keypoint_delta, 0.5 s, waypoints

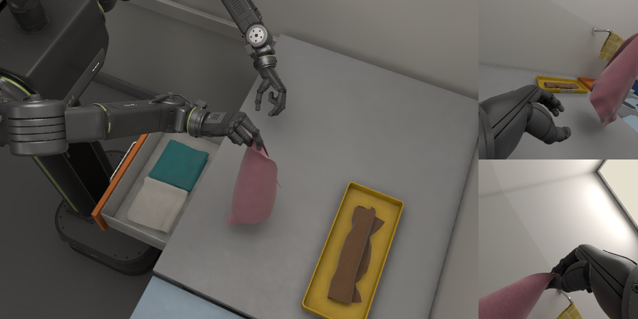R 32 913 521, 73 50 -46, 57 -82 3, 0, tips 13 32 106, 20 40 105, 6 41 106, -9 36 47, -18 35 43. L 63 1161 770, -39 53 -75, -89 0 46, 27, tips 12 -20 105, 20 -59 106, 5 -59 105, -8 -34 55, -18 -33 50. Base. Camera 2172, -1 88 47, 100 1 0

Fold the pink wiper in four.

R500500500t501515494i498494497m499493497r500500500l500500500 L500500500496500502504500498t500500500i500500500m500500500r500500500l500500500 B500500500
